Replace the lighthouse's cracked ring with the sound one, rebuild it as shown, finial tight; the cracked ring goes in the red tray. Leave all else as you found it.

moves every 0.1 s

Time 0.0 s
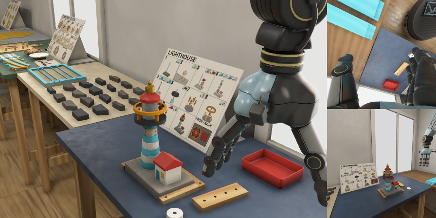C521 R541575375500600499418500557152t500408676i530590678m500590678r470590678e470416365

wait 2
R500499500
hold
Re498501500
hold
Re497502500
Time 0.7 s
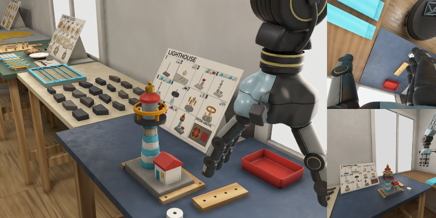C521 R541575375500600499418500557152t500408676i530590678m500590678r470590678e469416365

hold
Re496503499
R500499500e496503499
Re495504500
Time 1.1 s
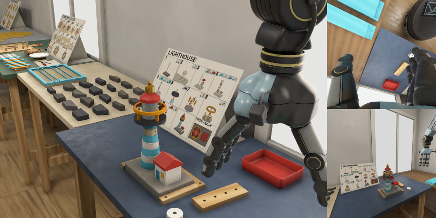C521 R541575375500600499418500557152t500408676i530590678m500590678r470590678e468417365

Re495503500
Re495504500
Re495505500
Re494505500
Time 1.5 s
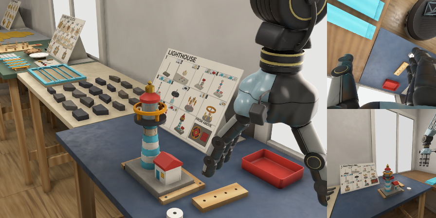C521 R541575375500600499418500557152t500408676i530590678m500590678r470590678e466418365

Re493506500
Re493506500
R500499500e493506500
Re493506500
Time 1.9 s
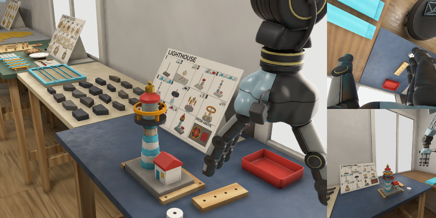C521 R541574375500600499418500557152t500408676i530590678m500590678r470590678e463421365

Re492508500
Re492508500
Re492508501
Re492508501
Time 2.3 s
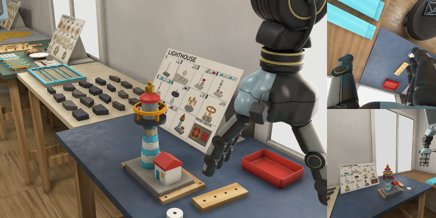C521 R541574375500600499418500557152t500408676i530590678m500590678r470590678e460424365

Re492509501
Re492509501
Re492509501
Re492509501
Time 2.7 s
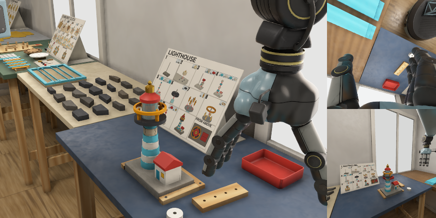C521 R541574375500600499418500557152t500408676i530590678m500590678r470590678e457427366

Re492509501
Re492509502
Re492510502
Re492510502
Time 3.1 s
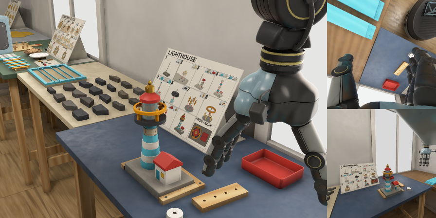C521 R541574375500600499418500557152t500408676i530590678m500590678r470590678e454431367

Re492510502
Re492510502
Re492510502
Re492510502
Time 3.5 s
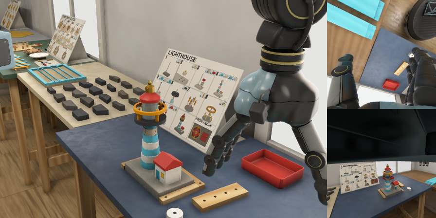C521 R541574375500600499418500557152t500408676i530590678m500590678r470590678e450434367

Re492511502
Re492511503
Re492511503
Re492511503
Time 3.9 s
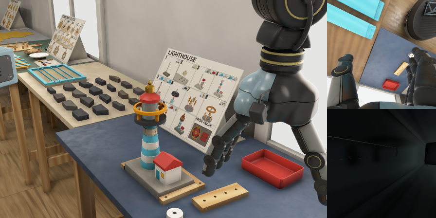C521 R541574375500600499418500557152t500408676i530590678m500590678r470590678e447439369

Re492512503
Re492513503
Re492513503
Re492512503
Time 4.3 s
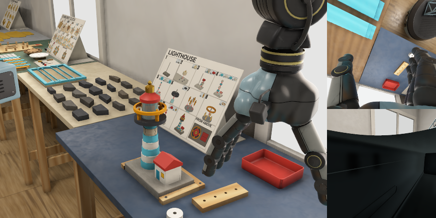C521 R541574375500600499418500557152t500408676i530590678m500590678r470590678e444444370

Re493512503
Re494511503
Re495509503
Re496508502
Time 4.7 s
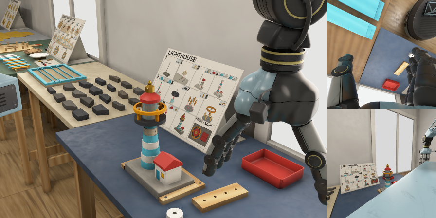C521 R541574375500600499418500557152t500408676i530590678m500590678r470590678e441448371

Re497508502
Re497507502
R500501500e497506502
Re498505501
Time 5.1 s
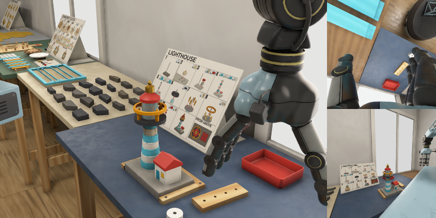C521 R541575375500600499418500557152t500408676i530590678m500590678r470590678e440451372

hold
Re498503501
hold
hold
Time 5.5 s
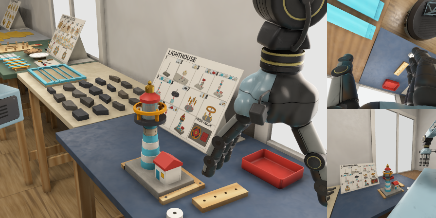C521 R541575375500600499418500557152t500408676i530590678m500590678r470590678e439452372

hold
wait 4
Ri500507497r500507497
Ri500517491r500517491
Ri500523487r500523487
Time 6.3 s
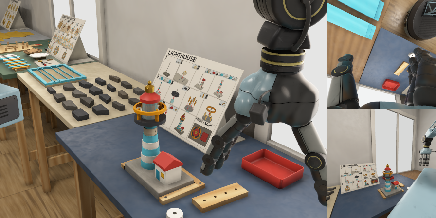C521 R541575375500600499418500557152t500408676i530597675m500590678r470597675e439452372

Ri500522486r500522486
Ri500515489r500515489
Ri500511492r500511492
hold
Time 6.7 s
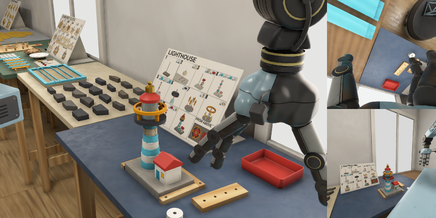C521 R541575375500600499418500557152t500407676i530621660m500590678r470621660e439452372

Ri500504497r500504497
R499500502t500502500m500498500
R496499508500504500500t500506500m500495500e500492512
R492497517500509500500t500508500m500492500e500482527
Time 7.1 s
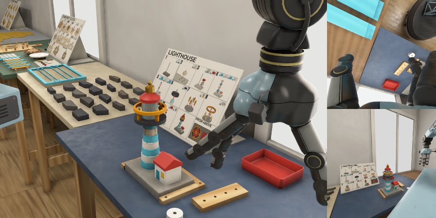C521 R541575376500600499419500559152t500410676i530624658m500587678r470624658e439451374

R486493531500517500500t500510500m500491500e500470545
R481490540500523500500t500510499m500490499e498465555
R478488547500527500500t500509499m500490499e493466553
R476488550500528500500t500507500m500490500e489472544
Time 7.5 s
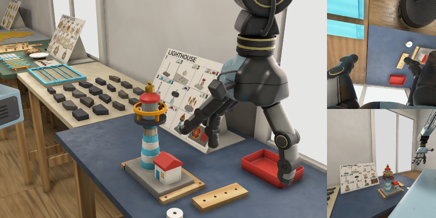C521 R534571391500600499440501580128t500422676i530624658m500574678r470624658e438438394

R475488551500529501500t500506500m500490500
R475489552501529501500t500506500m500489500
R476489553501529501500t500507500m500489500
R475489552501530501500t500508500m500489500
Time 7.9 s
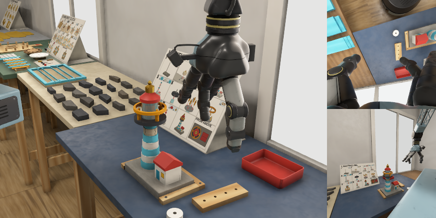C521 R524567412500600500478501598108t500429676i530624658m500561678r470624658e431428410

R475488551500530501500t500508500m500489500
R476488551500529501500t500509500m500489500
R476488552501529501500t500509499m500489500
R476489552501529501500t500509499m500488500
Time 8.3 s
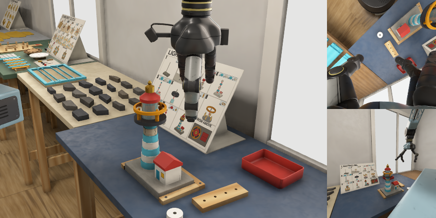C521 R514562433500600500521500598086t500439676i530624658m500548678r470624658e424422424

R475489551501529501500t500509500m500488500
R475489551500529501500t500509500m500488500
R475488552500529500500t500510500m500495500
R476488552500529500500t500511500m500495500
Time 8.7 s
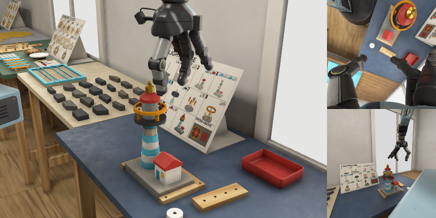C521 R504558454500600499559501581062t500449676i530624658m500535678r470624658e415417435

R476488552501530501500t500511500e482494515
R476489551501529501500t500512500
R477490547501527501500t500503500
R479491543501524500500t500507499i500499501m500486497r500499501
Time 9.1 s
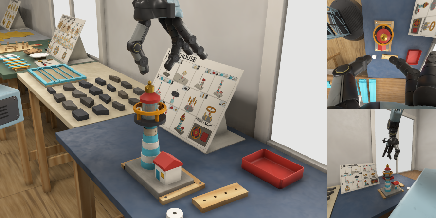C521 R494553474500600499586500551048t500460676i530624658m500532678r470624658e408415442

R485493532501519500500t500502500i500501499m500499500r500501499
R490496521501512501500t500505500
R496498510501506501500
Rt500503500i500502498r500502498
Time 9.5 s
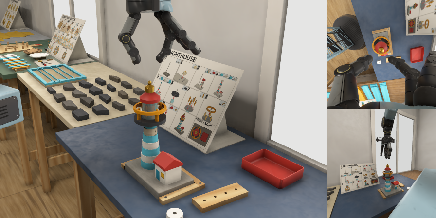C521 R490551484500600500594500533042t500465676i530623658m500530678r470623658e405414444

Rm500502500
R500500499500499500500m500501500
hold
R500500500500503500500
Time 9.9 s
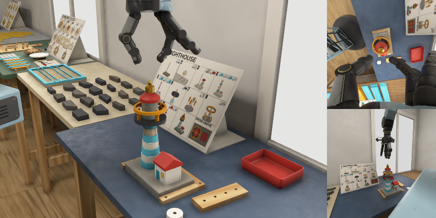C521 R490551484500600500594500533042t500466676i530623659m500531678r470623659e405414444

R500502500500515500500
R500504499500528500500
R500506499500538500500
R500506499500543501500
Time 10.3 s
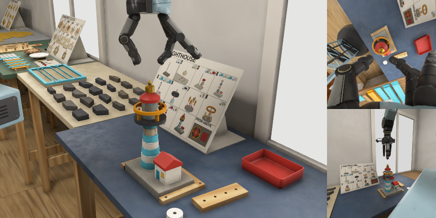C521 R490552484500600500600500499042t500466676i530623659m500531678r470623659e405415445

R500506500500544501500
R501506500500544500500
R500506499500545500500
R500506499500545500500e503501501
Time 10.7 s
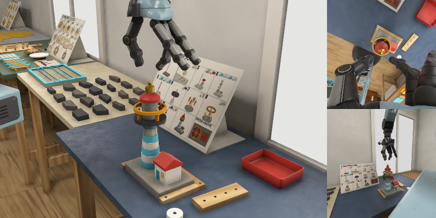C521 R490555484500600500580500440042t500466676i530623659m500531678r470623659e407415447

R500506499500544500500e504501501
R500507499500544500500e503501502
R500506500500544500500
R500506500500544500500
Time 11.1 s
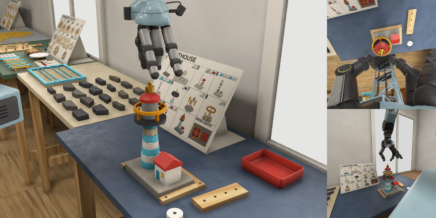C521 R490558484500600500529500404042t500466676i530623659m500531678r470623659e408415448

R501506499500544500500
R500506498500545500500
R500506499500545500500
R500506500500543500500
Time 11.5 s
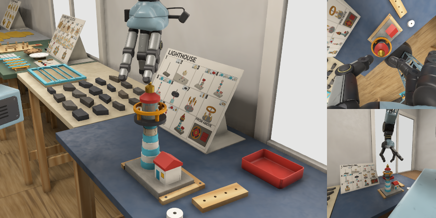C521 R490560483500600500466501406042t500466676i530623659m500531678r470623659e409416450

R500506500500539501500
R500505499499533501500
R500502499499520500500
hold
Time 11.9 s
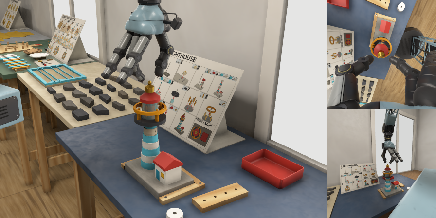C521 R490562483500600500428500430042t500466676i530623659m500531678r470623659e409416452

R500500500
hold
R500502500
R499506500
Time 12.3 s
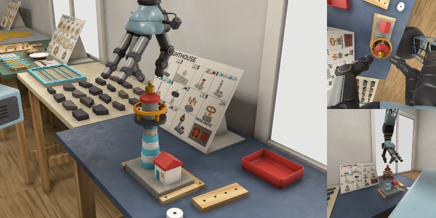C521 R490562483500600500428500431042t500466676i530623659m500531678r470623659e410416452

R499512501
R499517501e513504500
R499519501
R499516499
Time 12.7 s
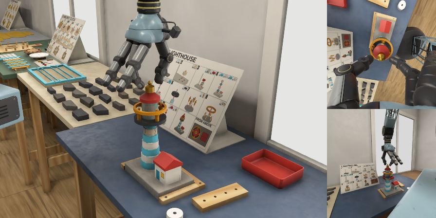C521 R490568483500600500428500431042t500466676i530623659m500531678r470623659e414418453

R499512500
hold
R500502500
Ri500502498r500502498
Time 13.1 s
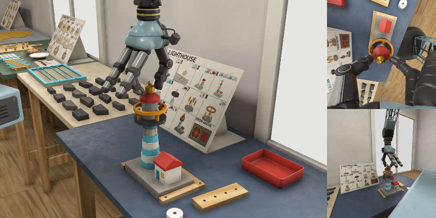C521 R489571483500600500428500431042t500466676i530623659m500531678r470623659e416418453

Rt500503500m500496500
Rt500504500m500495500
Rt500504500
Rt500504500m500495500
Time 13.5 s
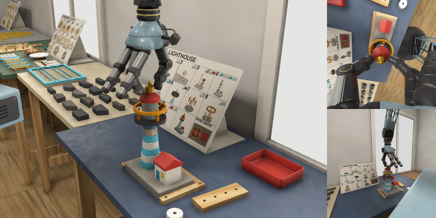C521 R490571483500600500428500431035t500469676i530622659m500527678r470622659e416418453

Rt500504500m500495500
Rt500504500m500495500
Rt500504500m500495500
Rt500504500m500495500
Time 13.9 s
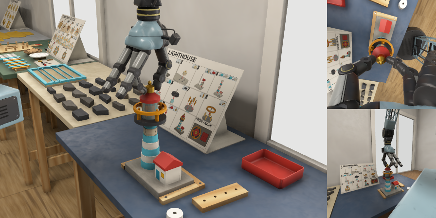C521 R490571483500600500428500431025t500473676i530622659m500522678r470622659e416418453

Rt500504500m500495500
Rt500503499i500502498m500494498r500502498
Rt500511496i500499501m500482492r500499501
Rt500518493i500495504m500472487r500495504
Rt500520492i500492506m500470485r500492506
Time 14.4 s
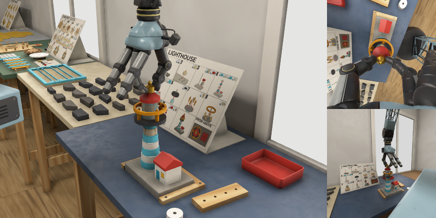C521 R490572483500600500428500430019t500476675i530618663m500518677r470618663e416418453

Rt500520492i500492506m500470486r500492506
Ri500492506r500492506
Ri500492505r500492505
Ri500493504r500493504
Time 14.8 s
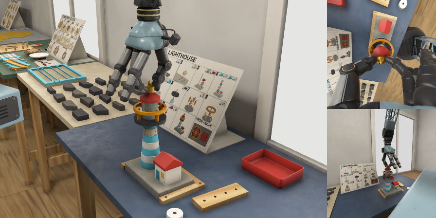C521 R490572483500600500428500430019t500476675i530607670m500518677r470607670e416418454

hold
Ri500494503r500494503
R500498500i500493504r500493504
hold
Ri500495502r500495502
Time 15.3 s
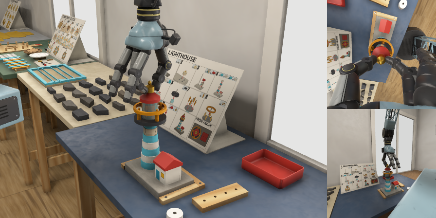C521 R490572483500600500428500430019t500476675i530600674m500518677r470600674e416418453

hold
hold
R500498500501490500500i500498501r500498501
R500498500501480500500
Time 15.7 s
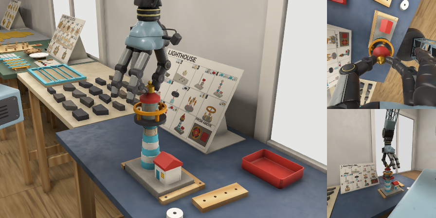C521 R490572483500600500435500424018t500476675i530596676m500518677r470596676e416418453

R500498500500475500500
R500498501500476499500
R500498501500485499500
R500498500
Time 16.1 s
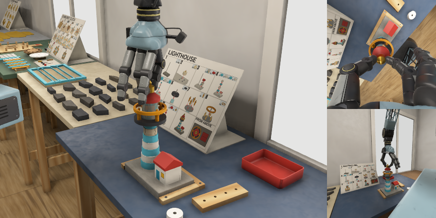C521 R490572483500600500456500410018t500477675i530595676m500518677r470595676e417418452

hold
R500498500501499500500
hold
hold
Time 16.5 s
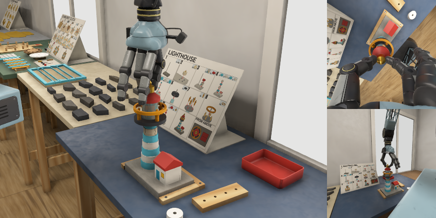C521 R490572483500600500456500410018t500477675i530595676m500518677r470595676e417418452

R500498501500489499500
R500498501500479499500
R500498500500474500500
R500498500500476500500
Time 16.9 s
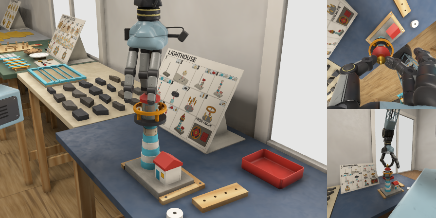C521 R490572483500600499482499402018t500477675i530595676m500518677r470595676e417419451

R500498500501484500500
hold
hold
hold
hold
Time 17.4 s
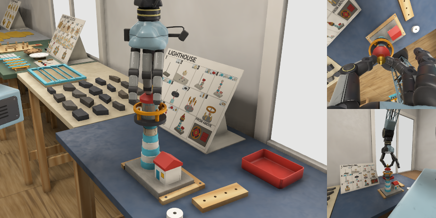C521 R490572483500600500491500400018t500477675i530595676m500518677r470595676e418419451

R500498501500481500500
R500498501500462499500e502500490
R500498501501453499500
R499498500501453500500
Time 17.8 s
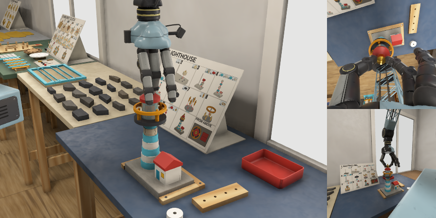C521 R490572483500600500540499408018t500477675i530595676m500518677r470595676e419419448

R499498501501452500500
R499498501501452500500
R499498501501453500500
R499498501500453500500
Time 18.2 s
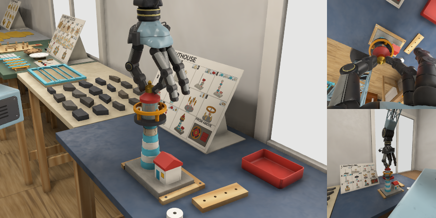C521 R490572483500600500588499453018t500477675i530595676m500518677r470595676e420419445

R499498500500453500500e504501487
R498498500500453501500
R498498500500453501500
R499498500500452501500
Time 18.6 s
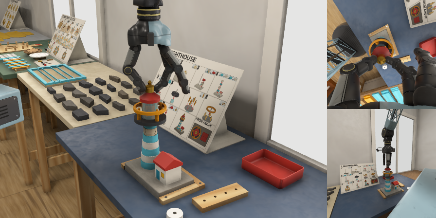C521 R490572483501600499598500519018t500477675i530595676m500518677r470595676e422420440

R498498500501451500500
R498498499501451500500e505503484
R498498499500451501500
R499498499499451501500
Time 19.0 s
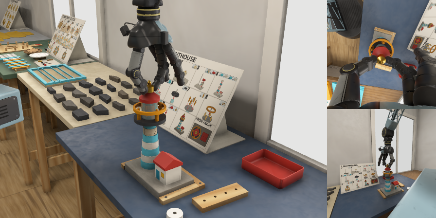C521 R490572484500600500563500578018t500477675i530595676m500518677r470595676e424421435

R499498500500450500500
R499498499500450500500e507505481
R498498499500450500500
R499498499499449500500
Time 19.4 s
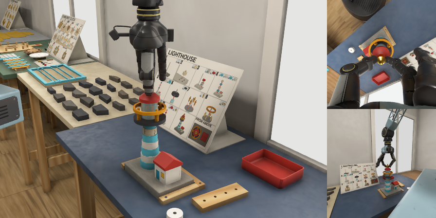C521 R490572484500600501497499600018t500477675i530595676m500518677r470595676e427423428

R499497499499449500500e510508476
R499497499500449500500
R500497499500448500500
R500497499500447499500
